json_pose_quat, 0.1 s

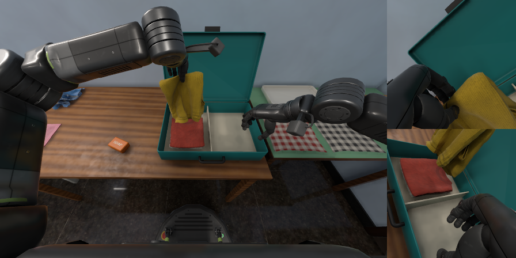R 379 -214 222, 0 0 -100, 77 64 0, 45, tips 15 17 124, 21 77 125, 4 77 125, -13 77 122, -27 79 110. L 528 36 340, 24 0 -97, -97 1 -24, 2, tips 14 -42 122, 21 -59 125, 4 -58 124, -13 -55 122, -28 -56 109. Base. Head 0 48. Camera 101 -2 589, 62 0 -78, 0 -100 0
{"right": {"position": [0.379, -0.214, 0.222], "rotation": [0.001, -0.424, -0.906, -0.001], "gripper": 0.045, "thumb": [0.015, 0.017, 0.124], "index": [0.021, 0.077, 0.125], "middle": [0.004, 0.077, 0.125], "ring": [-0.013, 0.077, 0.122], "little": [-0.027, 0.079, 0.110]}, "left": {"position": [0.528, 0.036, 0.340], "rotation": [0.089, -0.699, 0.704, -0.085], "gripper": 0.002, "thumb": [0.014, -0.042, 0.122], "index": [0.021, -0.059, 0.125], "middle": [0.004, -0.058, 0.124], "ring": [-0.013, -0.055, 0.122], "little": [-0.028, -0.056, 0.109]}, "base": [0.000, 0.000, 0.000], "head": [0.001, 0.837]}

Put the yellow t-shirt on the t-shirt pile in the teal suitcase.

{"right": {"position": [0.379, -0.213, 0.222], "index": [0.021, 0.076, 0.125], "middle": [0.004, 0.076, 0.125]}, "left": {"position": [0.539, 0.035, 0.333], "rotation": [0.089, -0.697, 0.706, -0.085], "gripper": 0.000, "thumb": [0.017, -0.050, 0.119], "index": [0.021, -0.050, 0.122], "middle": [0.004, -0.056, 0.123]}}
